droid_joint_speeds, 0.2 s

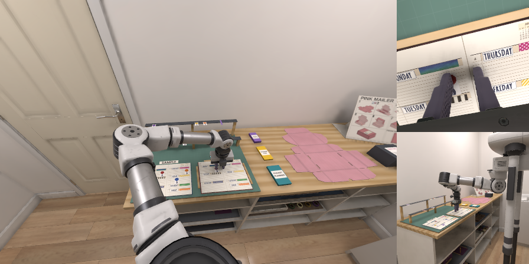R joints -34 100 107 111 91 67 -77, 696 -155 868, 9 -4 -100, 1 -100 4, 29. Torso joints 674. Base. Camera 255 -6 1477, 78 -5 -63, -7 -100 0

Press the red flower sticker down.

[-0.06, 0.11, -0.13, -0.04, -0.16, 0.08, 0.11, 0.74, 0.000, 0.000, 0.000, 0.00]
